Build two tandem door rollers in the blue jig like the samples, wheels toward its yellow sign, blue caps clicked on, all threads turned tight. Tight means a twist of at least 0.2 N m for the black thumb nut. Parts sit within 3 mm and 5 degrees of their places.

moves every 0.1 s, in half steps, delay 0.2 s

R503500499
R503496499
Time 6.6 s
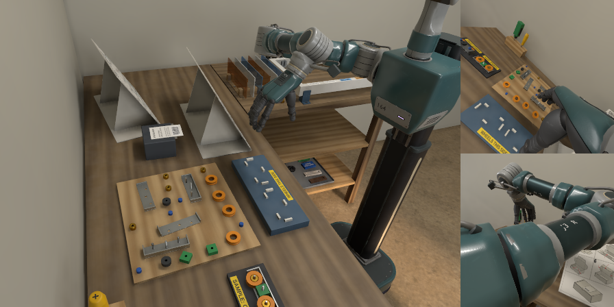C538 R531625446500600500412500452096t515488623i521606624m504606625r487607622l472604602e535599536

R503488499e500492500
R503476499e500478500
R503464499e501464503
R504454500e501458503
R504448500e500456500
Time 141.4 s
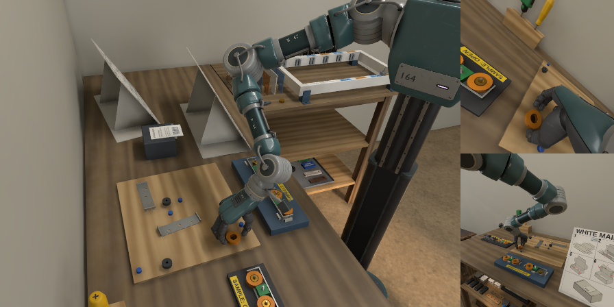C538 R505686396500600500407500464046t515517624i524578625m507577625r490540566l479539560e510597476

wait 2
Rt500505500i500495500m500495500
R504500502
Rt500505500i500495500m500495500
Rt500504500i500495500m500495500
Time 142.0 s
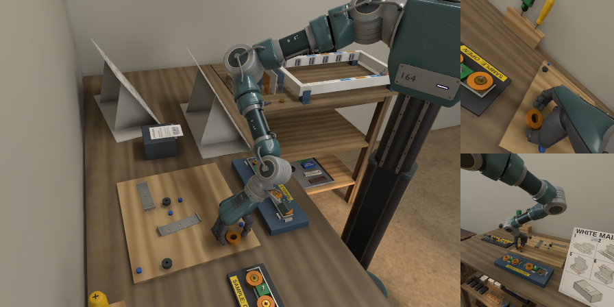C538 R505687396500600500407500464039t515520624i524574625m507574625r490540566l479539560e510597476

R502498500t500504500i500495500m500495500
Rt500499500i500495500m499500500
Rt500504499i500499499m500499499
Rt501509498i499498499m500497498r500500498l500501498
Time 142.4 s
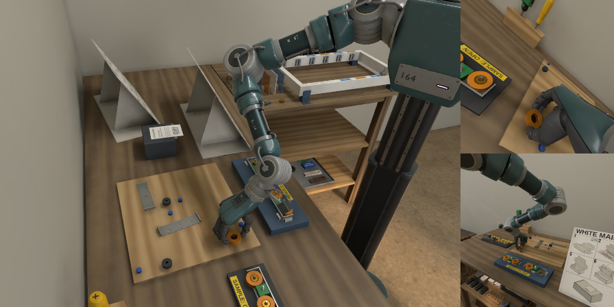C538 R505687396500600500407500464035t515520625i524570626m507571626r490540566l479539560e510597476

Rt501512498i499497499m500495499r500500497l501500497
Rt501508498m500496499
R502490500t501508499r500500497l501500497
R504474502r500500497
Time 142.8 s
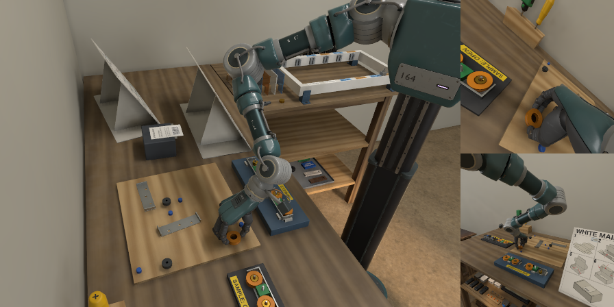C538 R505687396500600500407500464033t515522624i524571625m506571625r490540564l479539557e510597476

R505454512t500508499l500500498e490472519
R511442531r500500497l500500498e489462537
R519440560i500495499m500496499l500500498e492456562
R526450591t501509498m500495499r500501497l500501498e500454586
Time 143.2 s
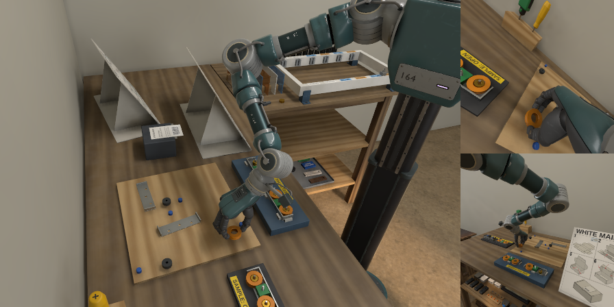C538 R505679399500600500407500464033t515522624i524571625m506571625r490540561l479539555e509592480

R532466615t501510498l500501498e509450601
R535482628t501511498i499495499e518448606
R536492632m499494498r499501498l500501499e527446603
R536496632l500501499e531440597
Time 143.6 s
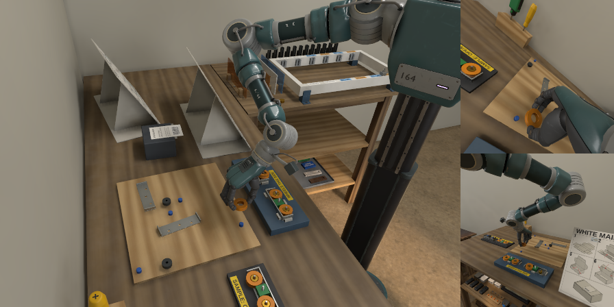C538 R511671421499600500407499464033t515522624i524570625m507571625r491541558l479540552e510583499

R538498632
R536498632i499494499r500502499l500501499
R534500630
R533500621
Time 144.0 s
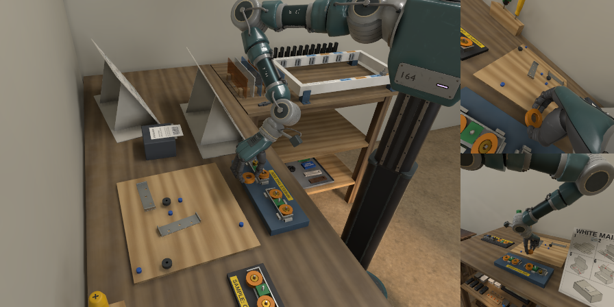C538 R518671448499600500407500464033t515522624i524570625m506570625r490542556l478541551e517570517

R529506603
R523514582
R515522556
R508524527
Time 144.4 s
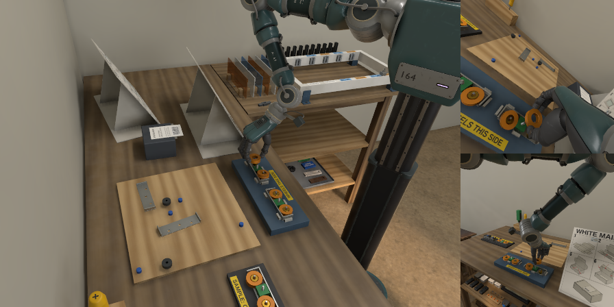C538 R524672470500600500407500464033t515522624i524570625m506570625r490543556l478542551e523560525

R503520506
R502510500500500500500
hold
hold
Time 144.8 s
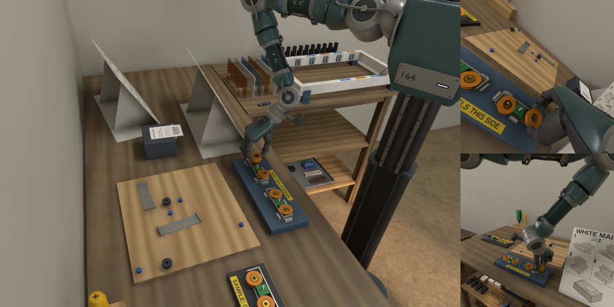C538 R524676474500600500407500464033t515522624i524570625m506570625r490543556l478542551e522561524

R502504500
R502510500
R502514500
R500512498
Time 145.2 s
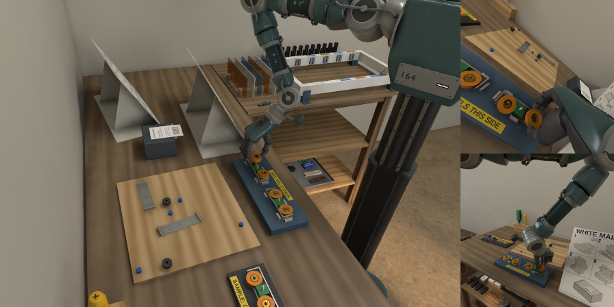C538 R525677474500600500407500464033t515522624i524570625m506570625r490543556l478542551e522562524

R502510498
R502508498
hold
hold
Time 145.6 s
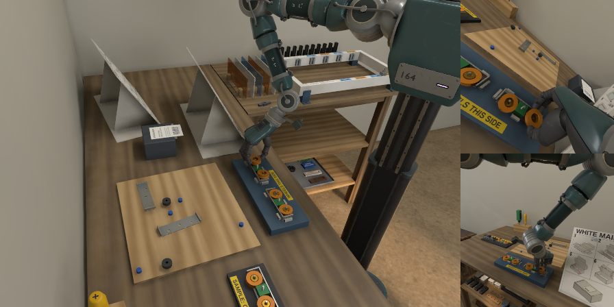C538 R524679474500600500407500464033t515522624i524570625m506570625r490543556l478542551e521564523

hold
Rt500505499i500497499m500498499
Rt500499500i500499500m500499500
Ri500501500m500501500
Rt500499500i500502500m500502500
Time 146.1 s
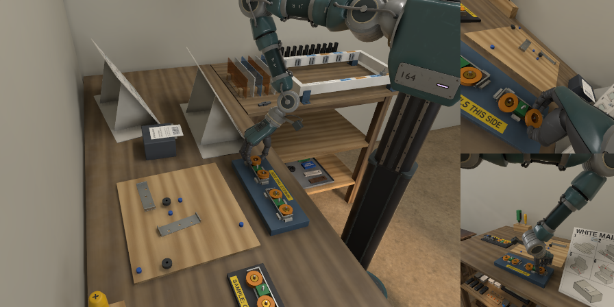C538 R524679474500600500407500464034t515521624i524570625m506570625r490543556l478542551e521564523

Rt500499500i500503500m500503500
Rt500498500i500503500m500503500
Rt500496500i500505500m500506500r500499504l500499503
hold
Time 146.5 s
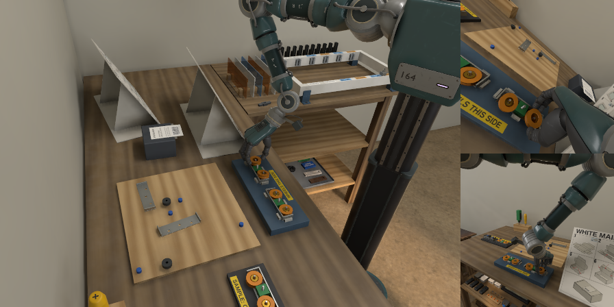C538 R524680474500600500407500464038t515520624i524573625m506573625r490543556l478542551e521564523

Rr500498507l501498506
Rl500499503
R502490498r500500503l500500503
R502474498r500500502l500500502
